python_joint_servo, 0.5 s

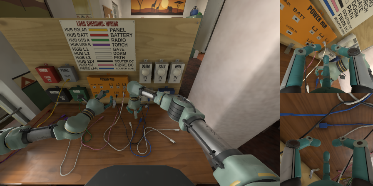R joints 78 -2 -81 55 111 -111 -36, 583 37 70, 0 -1 -100, -62 79 0, 34, tips 0 -25 133, 22 12 133, -22 13 133. L joints 67 61 -88 131 -9 -63 -75, 572 204 258, 95 -30 0, -5 -17 98, 32, tips 0 24 146, 21 -12 146, -21 -12 147. Torso joints 360. Base. Head 0 36. Camera 114 3 610, 81 0 -59, 0 -100 0
right.servo_j([1.362, -0.028, -1.408, 0.959, 1.930, -1.939, -0.635])
right.gripper.move(0.034)
right.move_thumb(0.000, -0.025, 0.133)
right.move_index(0.022, 0.012, 0.133)
right.move_middle(-0.022, 0.013, 0.133)
left.servo_j([1.165, 1.070, -1.543, 2.288, -0.154, -1.097, -1.305])
left.gripper.move(0.032)
left.move_thumb(0.000, 0.024, 0.146)
left.move_index(0.021, -0.012, 0.146)
left.move_middle(-0.021, -0.012, 0.147)
torso.move(0.360)
base.move(0.000, 0.000, 0.000)
head.move(0.001, 0.628)

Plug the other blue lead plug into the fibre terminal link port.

right.servo_j([1.324, -0.062, -1.401, 0.898, 1.864, -1.890, -0.715])
left.servo_j([1.165, 1.069, -1.543, 2.289, -0.154, -1.098, -1.306])
